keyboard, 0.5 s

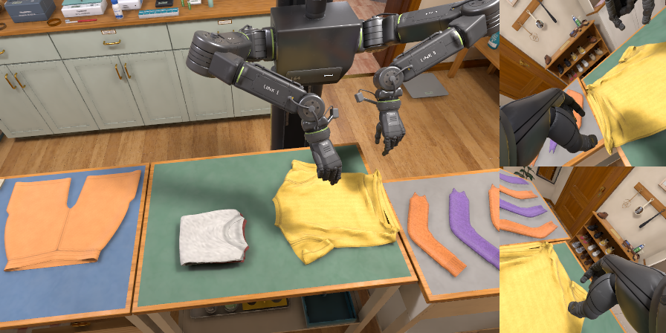R 185 712 556, 0 100 -1, 45 -1 -89, 23, tips 12 15 104, 12 64 105, 6 36 63, -8 34 56, -18 33 50. L 370 737 682, 0 100 0, -16 0 99, 23, tips 13 -15 104, 12 -64 105, 5 -37 62, -8 -34 55, -18 -33 50. Base. Camera 1695, -3 77 64, 100 4 0

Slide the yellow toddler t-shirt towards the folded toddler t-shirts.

R> a78 r29 w42 e8 x1 L> r27 s11 e11
